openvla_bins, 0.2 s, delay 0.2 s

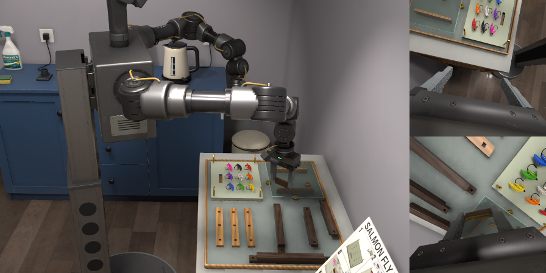R 273 156 1649, 3 87 49, -75 -30 59, 59. L 134 -83 1972, -1 100 4, -100 -1 0, 110. Base. Camera 1850, 1 -88 -48

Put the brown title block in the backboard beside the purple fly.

98 119 143 130 157 137 114 128 128 128 128 128 128 255 128 128 128
